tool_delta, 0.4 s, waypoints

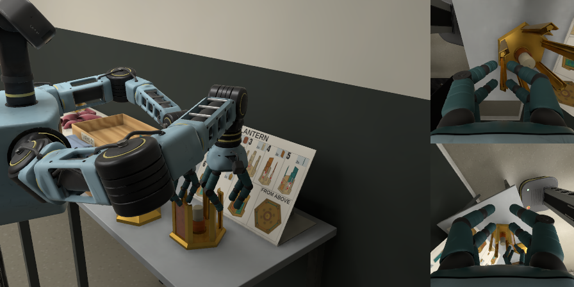R 27 434 800, 0 100 0, -97 0 -25, 22, tips 18 -19 131, 19 20 131, -19 19 131, -19 -19 131. L -95 557 1041, 0 100 0, 77 1 64, 14, tips 19 15 131, 19 -15 131, -19 -16 131, -19 14 131. Base. Camera 704, 0 35 94, 100 -1 0

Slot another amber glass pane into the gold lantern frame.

R499500500500500500499t500500500i500500500m500501500r500499500 L558500471500500499501t500500500i500501500m500501500r500500500 B500500500
